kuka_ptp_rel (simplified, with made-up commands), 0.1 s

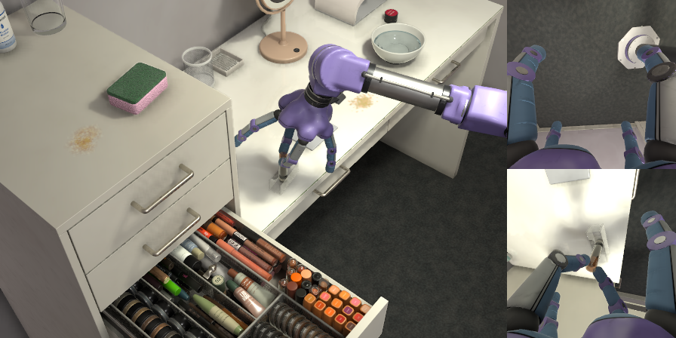R joints 37 33 58 60 -93 -78, 732 -588 38, 38 0 -93, 1 100 0, 15, tips 0 -17 179, 116 0 177, 0 18 178, -115 0 177. L joints -5 133 120 -75 77 -87, 444 406 314, 0 0 -100, 0 -100 0, 195, tips 0 110 179, 110 0 179, 0 -110 179, -110 0 179. Camera 742 462 1099, 4 -69 -73, -100 -2 -4

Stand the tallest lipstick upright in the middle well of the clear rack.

R: GRIP(1.0)
R: SET_thumb({thumb_x 0.0, thumb_y -4.6, thumb_z 2.1})
R: SET_middle({middle_x 0.0, middle_y 5.5, middle_z 2.5})
